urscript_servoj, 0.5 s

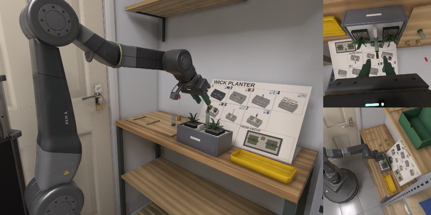R joints -56 12 83 0 40 0, 426 421 198, 40 59 -70, -82 57 0, 37. Torso joints 275. Base. Camera 428 -360 357, -21 95 -24, 98 22 1
servoj([-0.9709, 0.2074, 1.4493, -0.0003, 0.6908, 0.0055])
rq_move(170)
set_torso([0.275])
set_base([0.000, 0.000, 0.0000])

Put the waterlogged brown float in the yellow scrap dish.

servoj([-0.9686, 0.2918, 1.4293, 0.0123, 0.6296, -0.0129])
rq_move(196)
set_base([0.000, 0.000, 0.0001])
